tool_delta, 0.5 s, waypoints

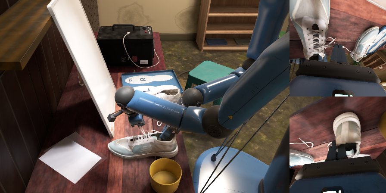R 88 767 759, -42 91 4, -13 -1 -99, 8. L -9 724 788, 23 89 39, -16 -36 92, 1. Base. Camera 825, 1 60 80, 100 -1 0

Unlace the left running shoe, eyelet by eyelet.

R503499503500500499492 L500500500500500500515 B500500500
